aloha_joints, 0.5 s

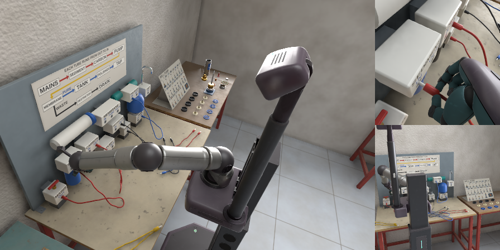R joints -46 69 -42 68 8 45 119, 689 163 179, 36 18 -91, 7 -98 -17, 1, tips 18 34 106, 19 55 109, 7 45 62, -10 43 56, -22 42 50. Torso joints 778. Base. Camera 44 754 1161, 19 -76 -62, -93 -35 14
[-0.802, 1.204, -0.740, 1.182, 0.137, 0.782, 2.081, 0.01, 0.018, 0.034, 0.106, 0.019, 0.055, 0.109, 0.007, 0.045, 0.062, -0.010, 0.043, 0.056, -0.022, 0.042, 0.050, 0.778, 0.000, 0.000, 0.000]

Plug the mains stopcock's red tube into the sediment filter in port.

[-0.763, 1.246, -0.745, 1.064, 0.154, 0.907, 2.130, 0.00, 0.023, 0.065, 0.081, 0.028, 0.022, 0.075, 0.007, 0.045, 0.062, -0.011, 0.043, 0.056, -0.021, 0.041, 0.051, 0.778, 0.000, 0.000, 0.000]
